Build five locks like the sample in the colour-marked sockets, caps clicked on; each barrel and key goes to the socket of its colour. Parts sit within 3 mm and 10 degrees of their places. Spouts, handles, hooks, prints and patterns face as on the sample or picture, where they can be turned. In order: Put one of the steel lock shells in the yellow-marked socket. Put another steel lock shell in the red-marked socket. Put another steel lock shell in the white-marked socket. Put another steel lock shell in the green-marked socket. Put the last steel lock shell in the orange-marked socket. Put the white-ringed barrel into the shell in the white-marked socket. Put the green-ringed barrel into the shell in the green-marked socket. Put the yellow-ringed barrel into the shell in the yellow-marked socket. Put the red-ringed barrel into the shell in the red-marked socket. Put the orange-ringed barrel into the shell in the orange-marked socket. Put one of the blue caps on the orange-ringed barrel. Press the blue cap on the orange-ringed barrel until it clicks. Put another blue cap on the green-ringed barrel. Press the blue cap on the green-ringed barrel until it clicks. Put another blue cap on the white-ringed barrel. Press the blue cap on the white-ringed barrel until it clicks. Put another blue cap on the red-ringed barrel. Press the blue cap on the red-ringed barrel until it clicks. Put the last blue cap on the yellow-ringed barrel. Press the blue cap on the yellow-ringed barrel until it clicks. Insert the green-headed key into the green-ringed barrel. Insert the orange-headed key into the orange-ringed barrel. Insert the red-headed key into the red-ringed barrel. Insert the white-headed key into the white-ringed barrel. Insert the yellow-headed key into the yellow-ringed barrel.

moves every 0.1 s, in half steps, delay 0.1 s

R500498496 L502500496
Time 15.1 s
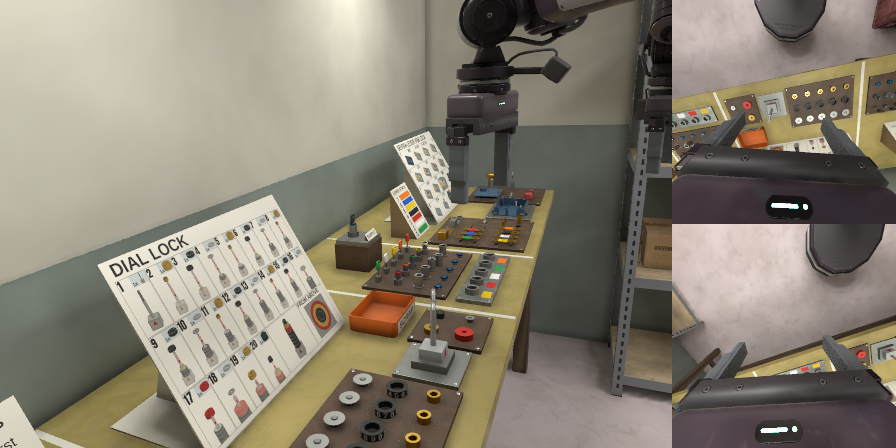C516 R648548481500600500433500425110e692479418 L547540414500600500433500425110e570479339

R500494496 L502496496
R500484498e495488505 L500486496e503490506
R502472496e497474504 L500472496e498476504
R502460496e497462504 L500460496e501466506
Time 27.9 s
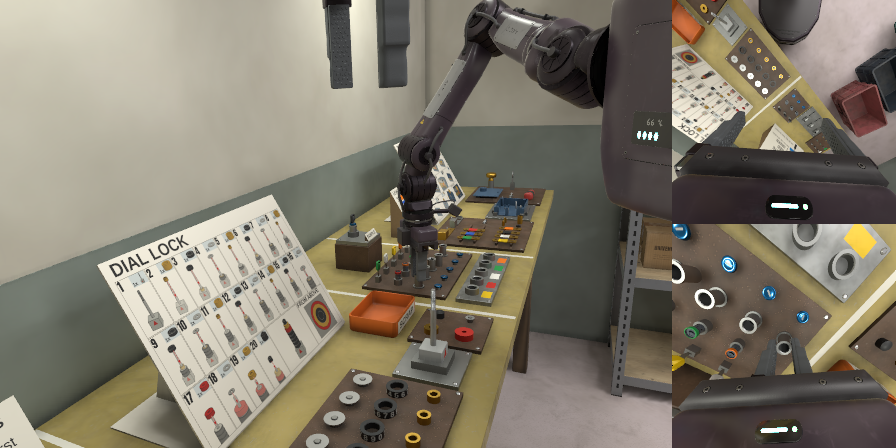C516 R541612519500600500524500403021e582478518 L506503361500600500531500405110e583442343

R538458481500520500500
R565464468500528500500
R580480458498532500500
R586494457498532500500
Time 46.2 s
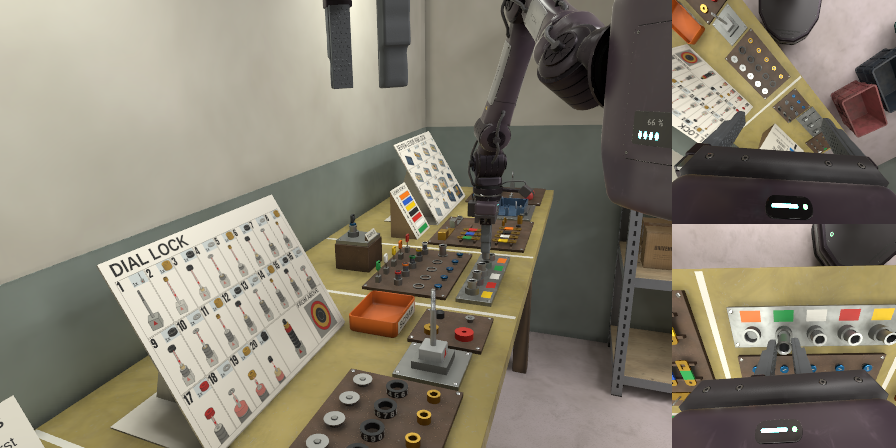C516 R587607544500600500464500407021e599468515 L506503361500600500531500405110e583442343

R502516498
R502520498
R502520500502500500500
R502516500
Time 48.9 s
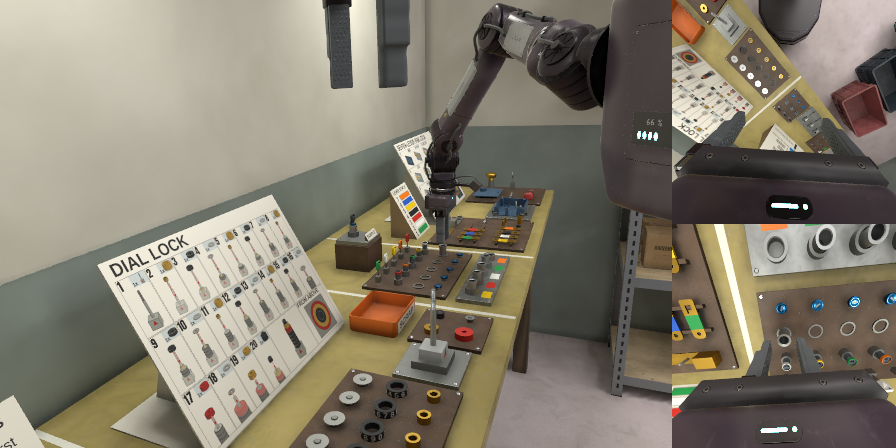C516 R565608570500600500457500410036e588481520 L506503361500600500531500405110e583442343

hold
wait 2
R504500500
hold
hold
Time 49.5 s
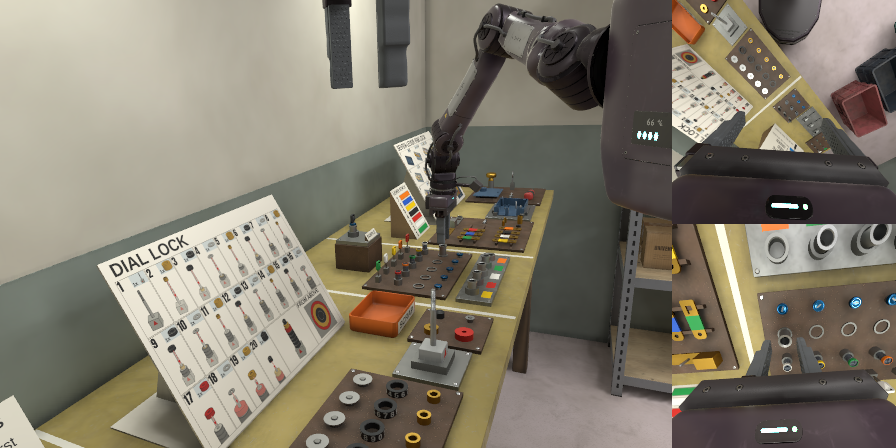C516 R566608570500600500457500410036e588481520 L506503361500600500531500405110e583442343

hold
R502512498
R502526496
R500524498
R500516500
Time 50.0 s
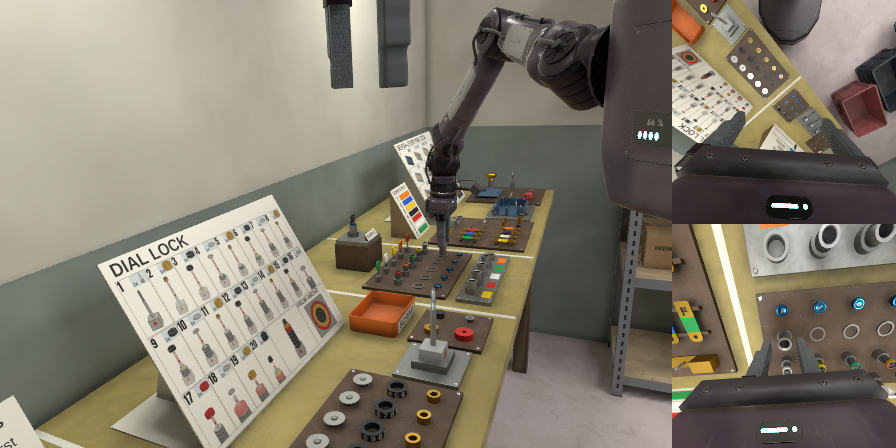C516 R565612570500600500457500410036e586485521 L506503361500600500531500405110e583442343

R504506498
hold
hold
R502498498500500500464
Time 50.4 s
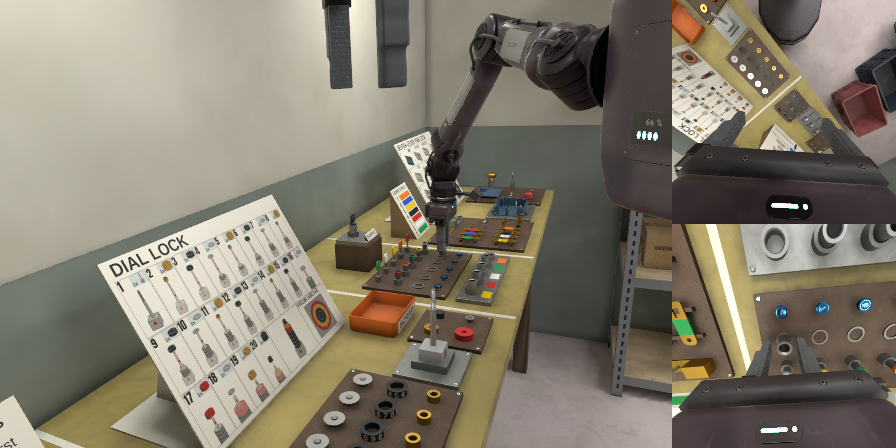C516 R565614570500600500457500410036e586485521 L506503361500600500531500405110e583442343

hold
hold
hold
hold
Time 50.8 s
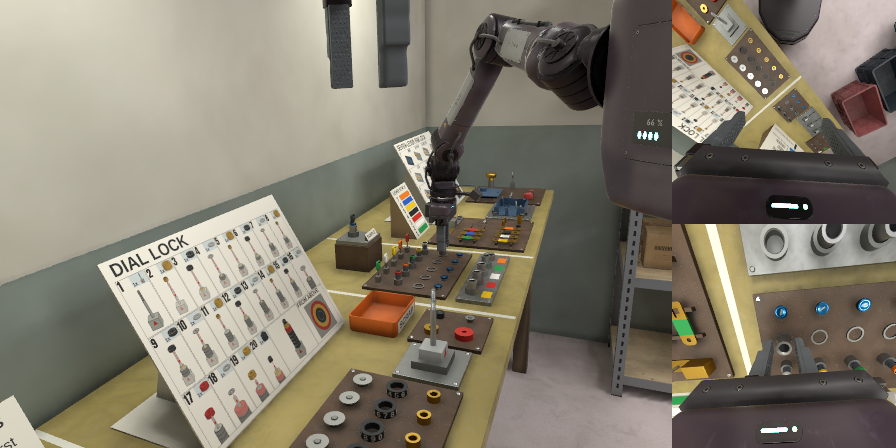C516 R565614570500600500457500410021e586485521 L506503361500600500531500405110e583442343

hold
R504494500
R506478497
R511460495
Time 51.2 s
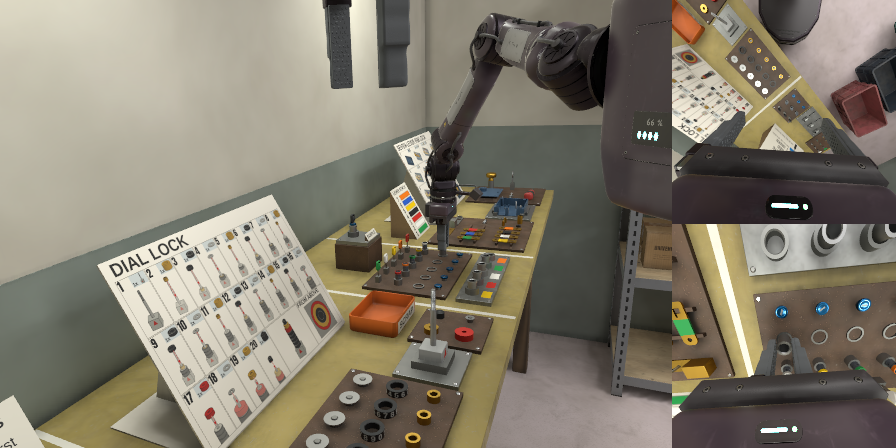C516 R566612570500600500457500410021e587484520 L506503361500600500531500405110e583442343

R538456481
R564464466
R582480458
R588494457
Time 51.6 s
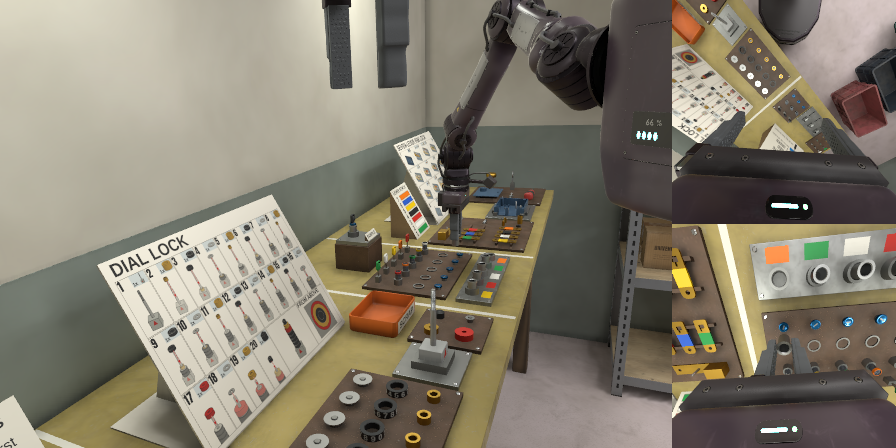C516 R578605564500600500457500410021e595474518 L506503361500600500531500405110e583442343

R578502462
R565508468
R544512477
R525510487
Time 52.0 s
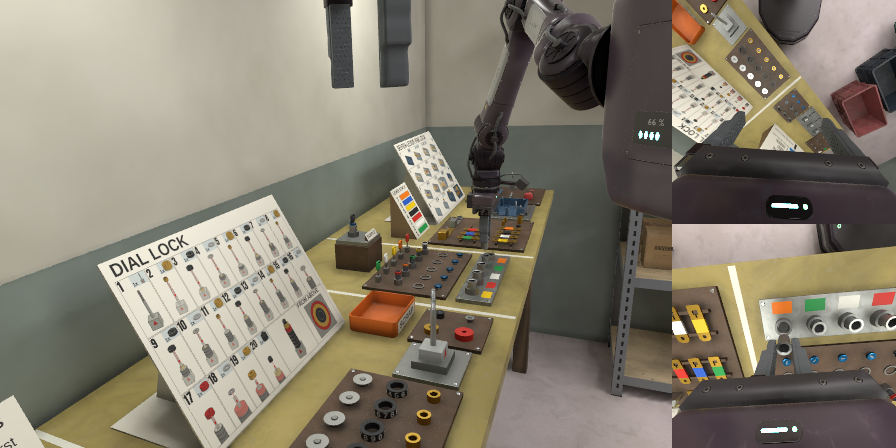C516 R592607557500600500457500410021e600471516 L506503361500600500531500405110e583442344

R511506493
hold
hold
hold
R504506500
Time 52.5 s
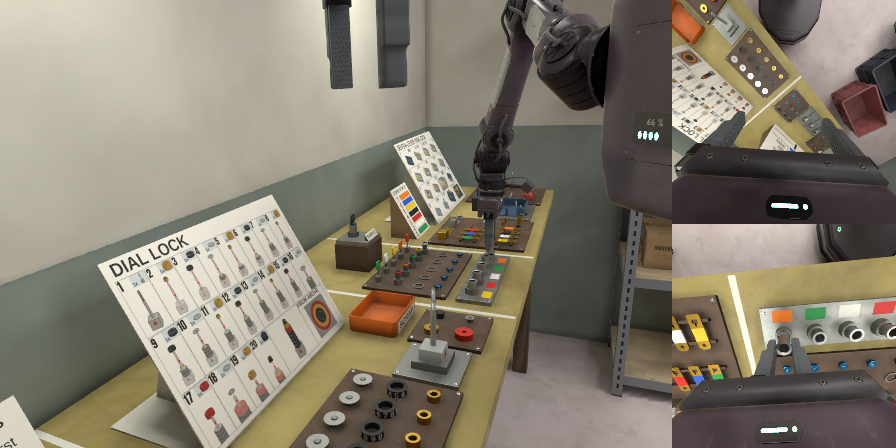C516 R593608556500600500457500410021e600472516 L506503361500600500531500405110e583442343

R504516500
R502520500
R500518500
R502514498
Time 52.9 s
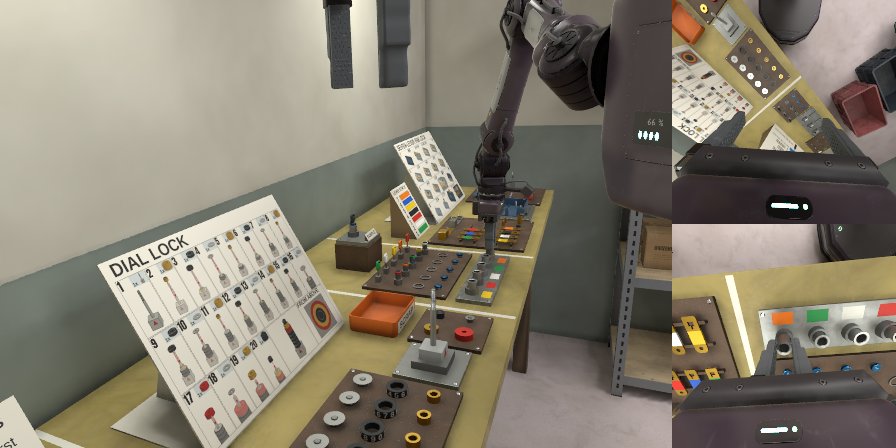C516 R593611557500600500457500410021e599475518 L506503361500600500531500405110e583442343

R502510498500500502515
hold
hold
hold
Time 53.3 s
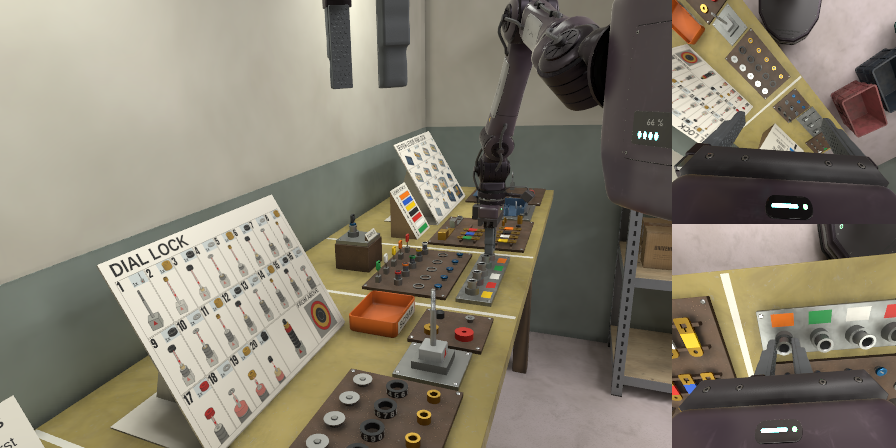C516 R593613557499600500457500410030e599476518 L506503361500600500531500405110e583442343

hold
hold
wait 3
R502480500
R496464502
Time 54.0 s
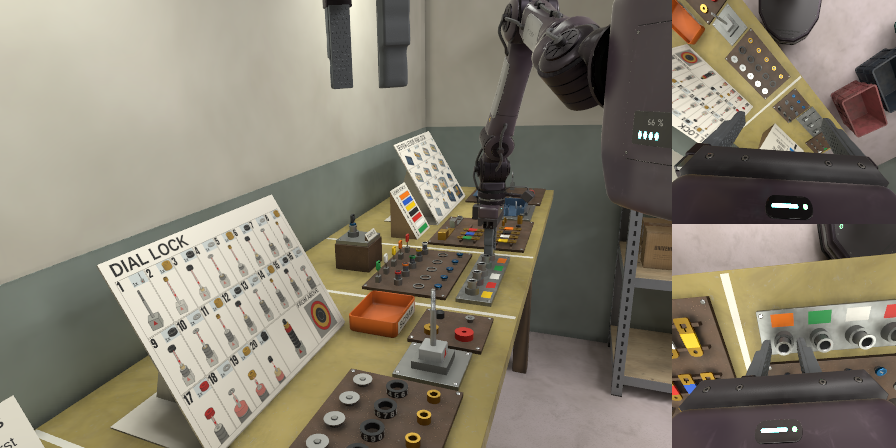C516 R593613557499600500457500410036e600475518 L506503361500600500531500405110e583442343

R472464516
R441474529
R420484540
R411490543
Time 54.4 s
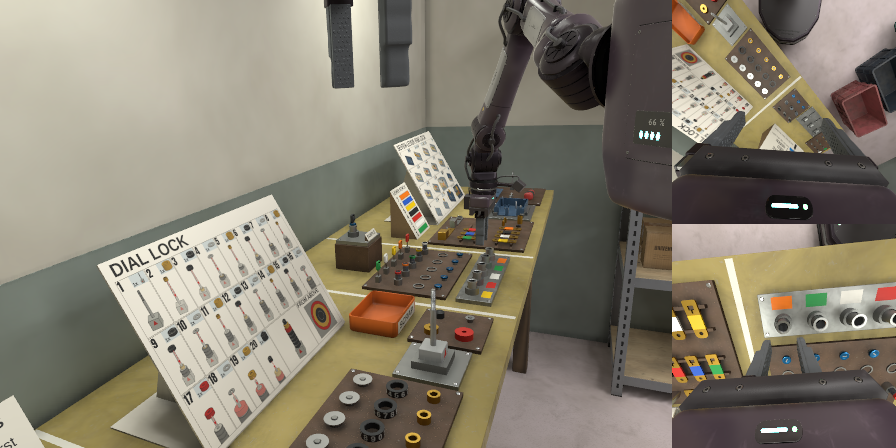C516 R584606561499600500457500410036e596474518 L507503361500600500531500405110e583442343

R409494545
R412496543
R422498538
R435502532
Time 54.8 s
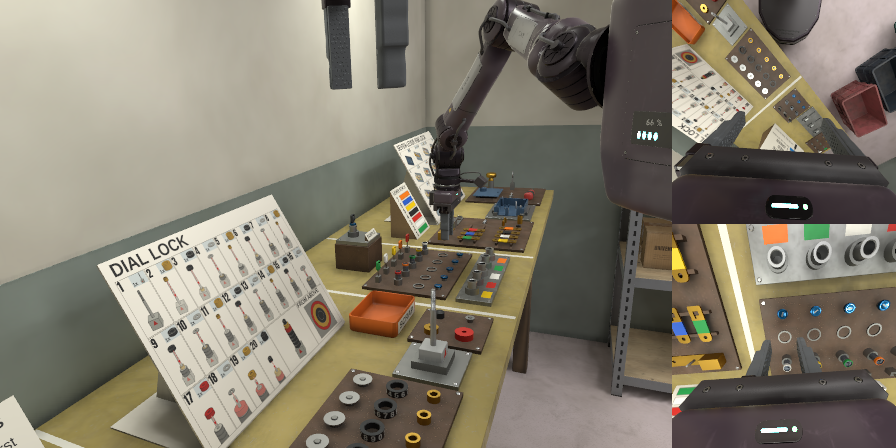C516 R563605571500600500457499410036e587481520 L506503361500600500531500405110e583442343

R456508521
R475512511
R493506505
hold
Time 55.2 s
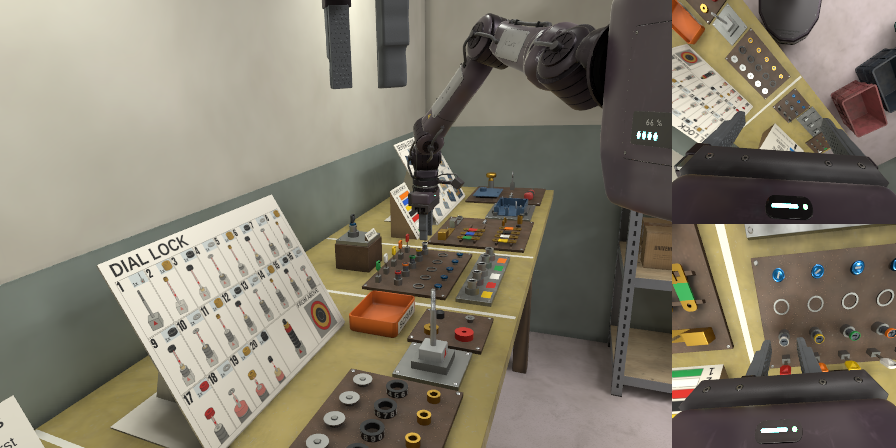C516 R554608575500600500457499410036e582487520 L506503361500600500531500405110e583442343

hold
hold
R502510498
R502520498
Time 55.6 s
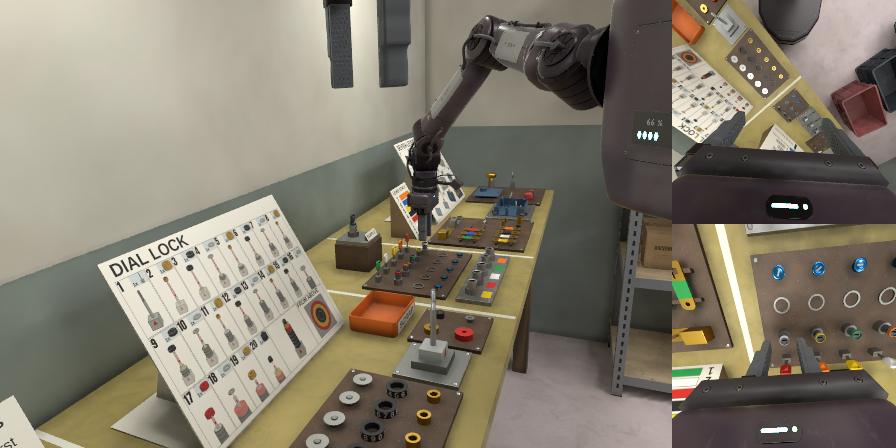C516 R554608575499600500457500410036e582487521 L506503361500600500531500405110e583442343

R502518498
R502508500
R502502500
hold
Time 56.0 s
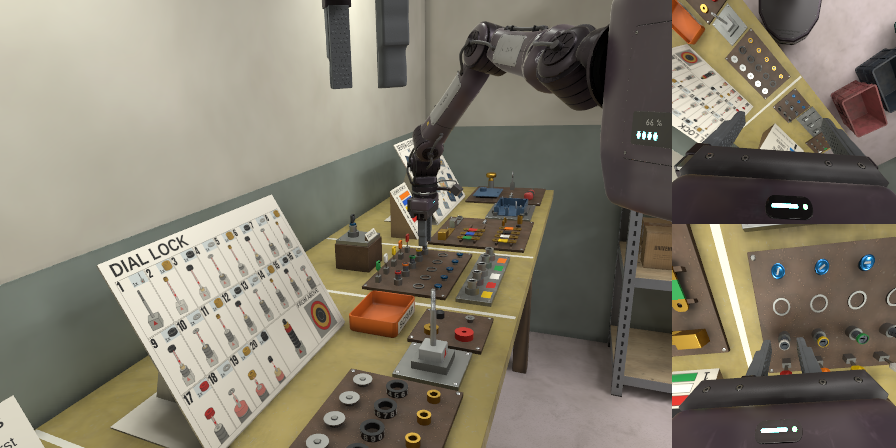C516 R554611575499600500457500410036e581490521 L506503361500600500531500405110e583442343

R504498498
R502498498500500500464
R502498498
hold
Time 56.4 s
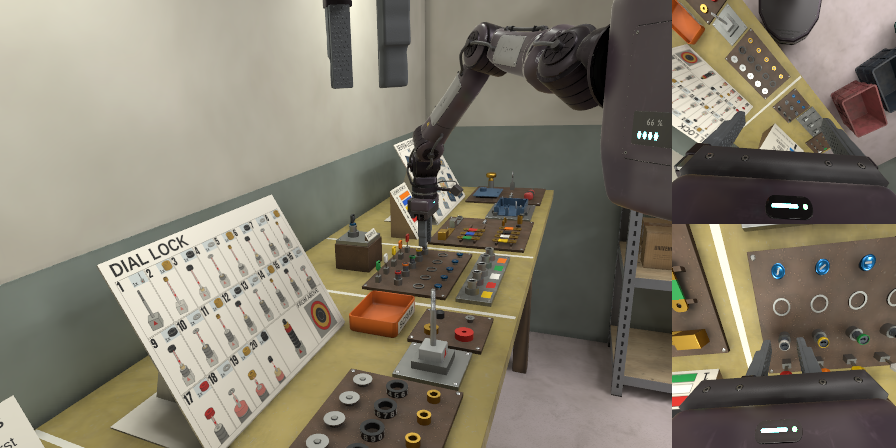C516 R554611575499600500457500410036e581490521 L506503361500600500531500405110e583442343

hold
hold
hold
R502494500
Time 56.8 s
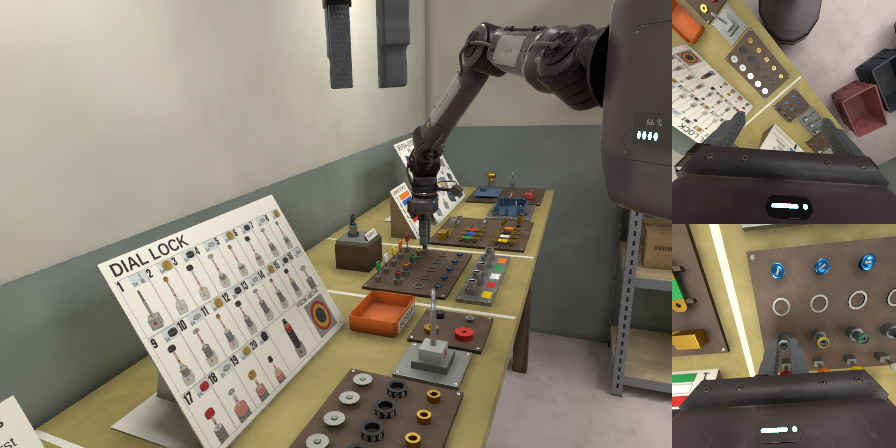C516 R554612575500600500457500410014e581490521 L506503361500600500531500405110e583442343

R502474500
R505452495
R515442478
R527444456
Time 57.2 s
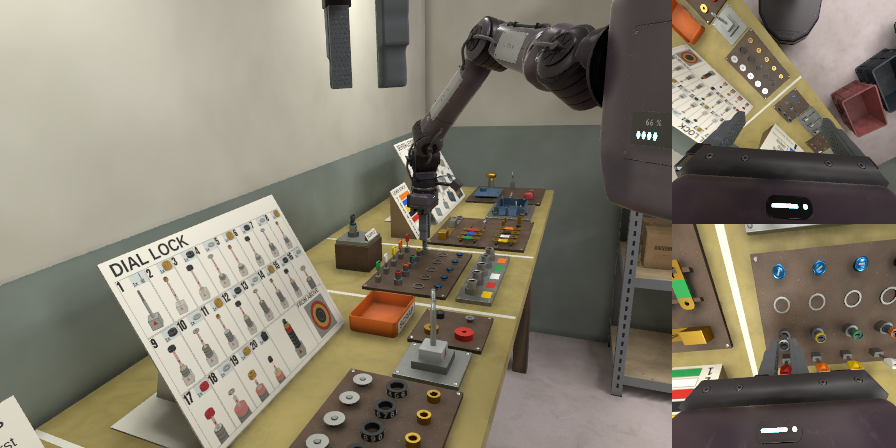C516 R555605575500600500457500410014e585482520 L506503361500600500531500405110e583442343

R540462433
R550482417
R554494411
R554498411
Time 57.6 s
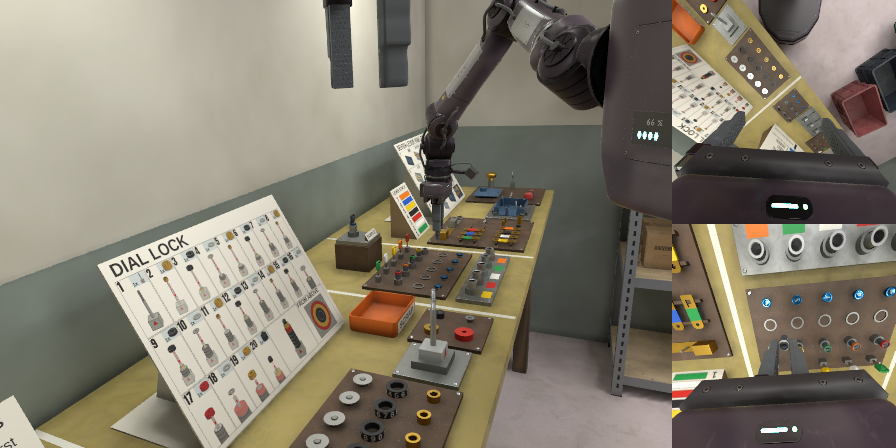C516 R564598559499600500457500410014e596469516 L506503361500600500531500405110e583442343

R553500409
R554500411
R549504420
R542506432
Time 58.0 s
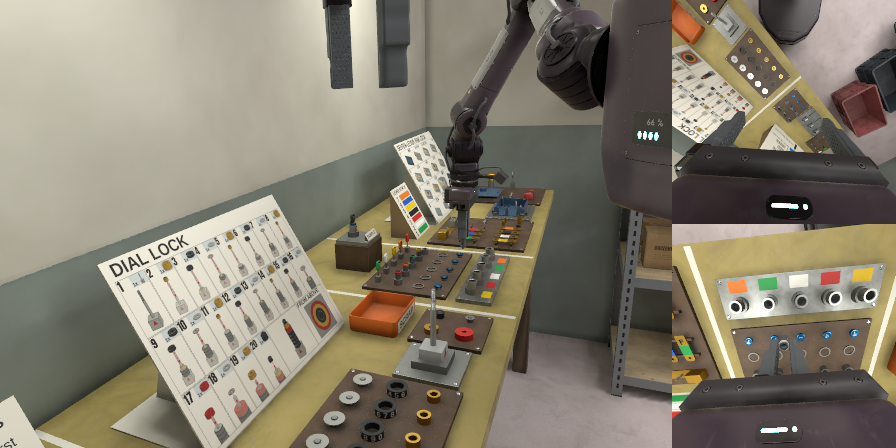C516 R575598540499600500457500410014e604462511 L506503361500600500531500405110e583442343

R529510454
R517512474
hold
R504502498
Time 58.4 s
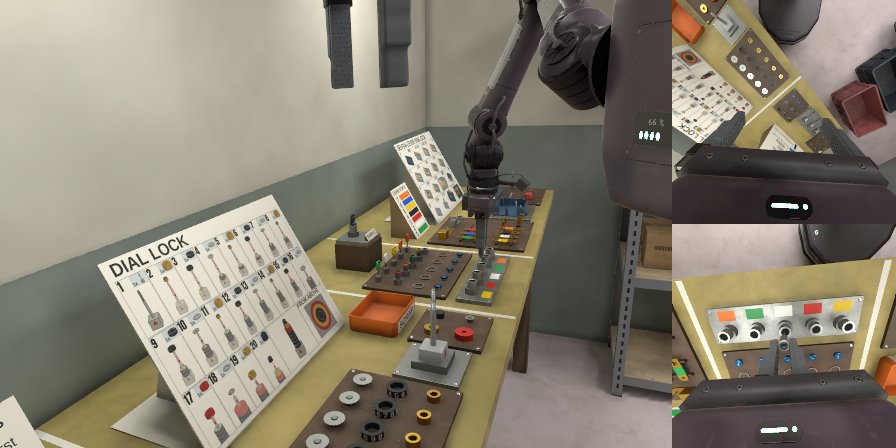C516 R581601531499600500457500410014e606462511 L506503361500600500531500405110e583442344

hold
hold
R504508498
R504522498
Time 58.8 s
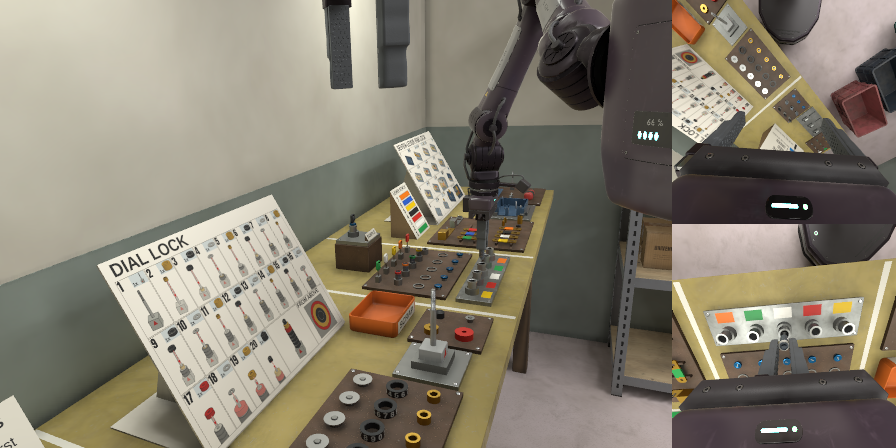C516 R581601531499600500457500410014e605463511 L506503361500600500531500405110e583442343

R502532498
R500536500
R502530500
R504518500502500500522
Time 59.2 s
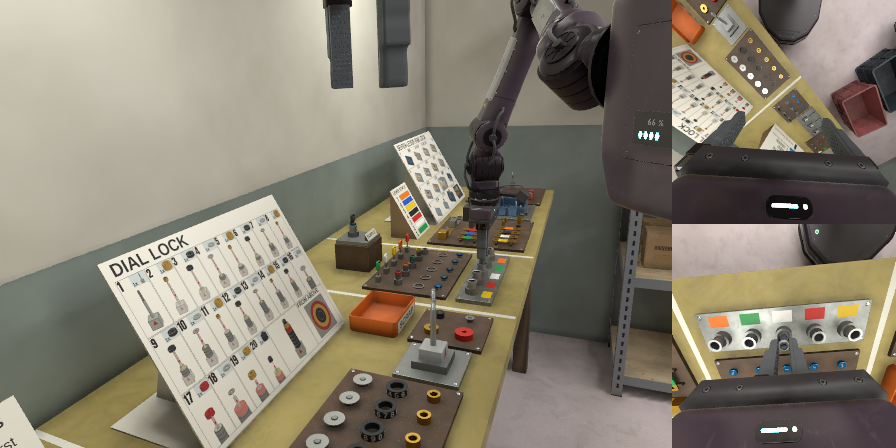C516 R581609531500600500457499410014e602468515 L506503361500600500531500405110e583442344

R502506496
hold
hold
hold
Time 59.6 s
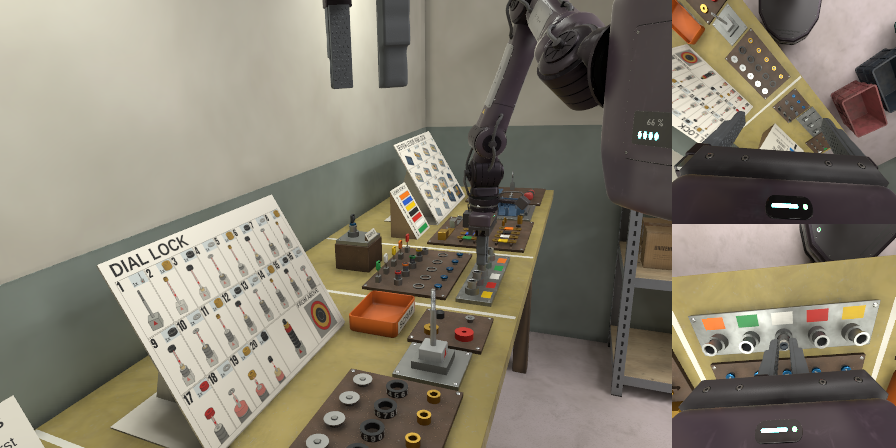C516 R581610531500600501457500410028e602469515 L506503361500600500531500405110e583442343

hold
hold
hold
R498484502
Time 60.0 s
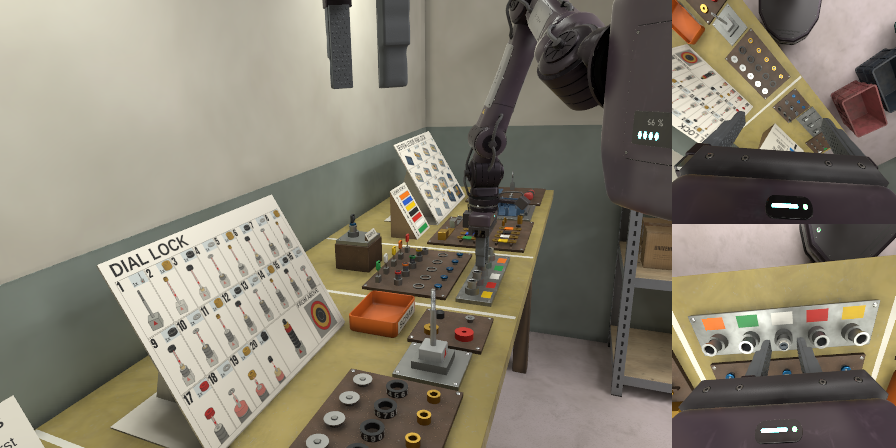C516 R581610531500600500457500410036e602469515 L506503361500600500531500405110e583442343

R487472508
R460474519
R433484532
R420490540
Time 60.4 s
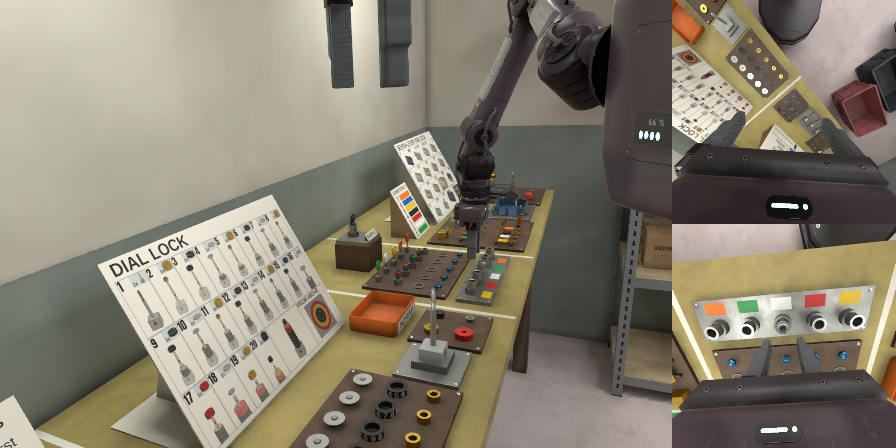C516 R572606535500600501457500410036e600468515 L507503361500600500531500405110e583442343

R415494545
R415496545
R416498540
R426500535
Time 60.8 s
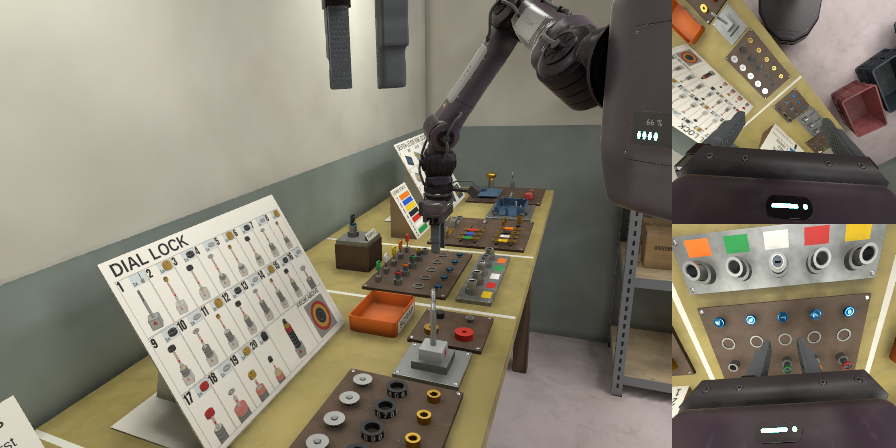C516 R552605545500600500457500410036e592475518 L506503361500600500531500405110e583442343

R439504529500500500500
R462510519
R481512510
R495506505
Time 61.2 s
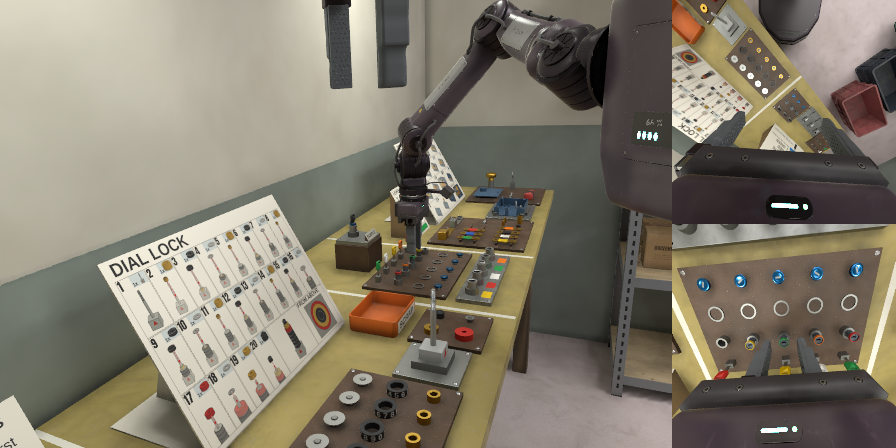C516 R542607550500600500457500410036e586481520 L506503361500600500531500405110e583442343

R500500500
hold
hold
R502508498
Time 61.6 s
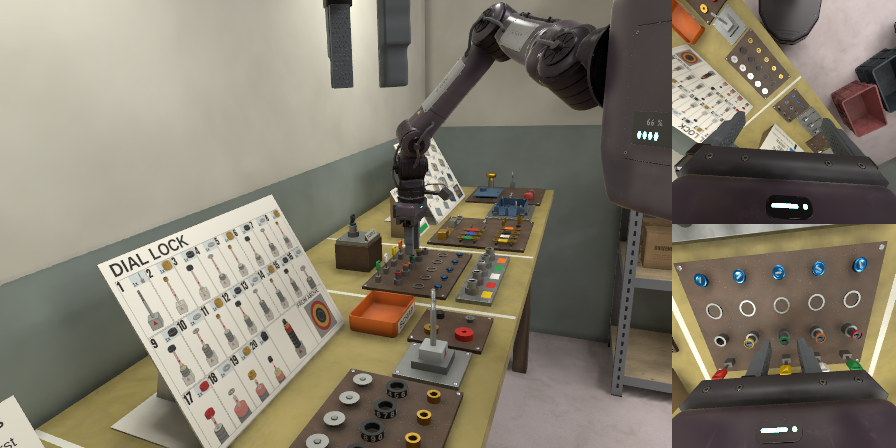C516 R542608550500600500457500410036e585482520 L506503361500600500531500405110e583442343

R502518500
R502516500
R504510498
R504504498
